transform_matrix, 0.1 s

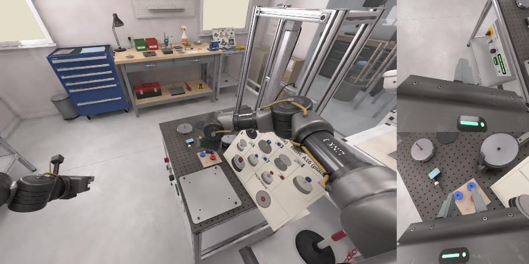R 679 -185 901, 62 -15 -77, -24 -97 0, 40. L 558 329 942, 65 -16 -74, -24 -97 0, 0. Base. Camera 134 -17 1479, 74 -16 -65, -21 -98 0
right matrix: 0.746 -0.237 0.622 0.679 -0.184 -0.971 -0.149 -0.185 0.640 -0.003 -0.769 0.901; gripper: 0.040
left matrix: 0.721 -0.237 0.652 0.558 -0.178 -0.972 -0.156 0.329 0.670 -0.004 -0.742 0.942; gripper: 0.000
base: 0.000 0.000 0.000

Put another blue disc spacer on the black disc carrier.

right matrix: 0.724 -0.313 0.615 0.691 -0.241 -0.950 -0.199 -0.165 0.646 -0.004 -0.763 0.876
left matrix: 0.720 -0.237 0.652 0.557 -0.179 -0.971 -0.156 0.329 0.671 -0.004 -0.742 0.942
